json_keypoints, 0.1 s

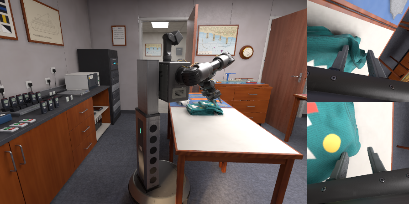R 574 -72 109, 49 -17 -85, 77 -38 52, 42. L 639 68 108, 45 -25 -86, 79 -33 51, 40. Base. Camera -594 -1030 509, 44 86 -27, 89 -46 0
{"right": {"points": [514.8, -51.4, 211.8, 549.9, -60.2, 93.2, 597.4, -83.5, 125.1]}, "left": {"points": [584.9, 97.4, 211.1, 663.0, 58.0, 123.7, 615.7, 77.8, 93.0]}, "base": [0.0, 0.0, 0.000]}

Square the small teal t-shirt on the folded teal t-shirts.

{"right": {"points": [513.6, -51.4, 229.9, 544.8, -58.2, 110.2, 593.3, -82.1, 140.2]}, "left": {"points": [583.7, 97.4, 229.3, 659.0, 59.5, 138.8, 610.6, 79.7, 109.9]}}
